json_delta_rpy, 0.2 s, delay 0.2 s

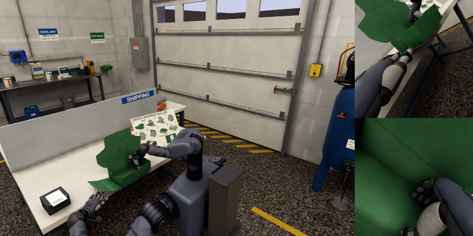R 668 -70 817, 0 1 -100, 100 6 0, 60, tips 15 9 124, 21 84 125, 4 84 125, -13 85 121, -27 86 109. L 517 283 780, 27 -35 -90, -55 70 -45, 29, tips 55 -104 74, 27 -144 97, 5 -152 103, -18 -145 97, -40 -123 85. Base. Camera -471 621 1739, 65 -65 -38, -71 -70 -2

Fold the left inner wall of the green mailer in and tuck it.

{"right": {"grip": 0.63, "index": {"index_x": -0.2, "index_y": 0.0, "index_z": -1.2}}, "left": {"position": {"x": 9.1, "y": -18.0, "z": 20.9}, "rotation": {"roll": -1.8, "pitch": -1.8, "yaw": -3.3}, "grip": 0.31, "middle": {"middle_x": -0.6, "middle_y": -0.6, "middle_z": -1.3}}}
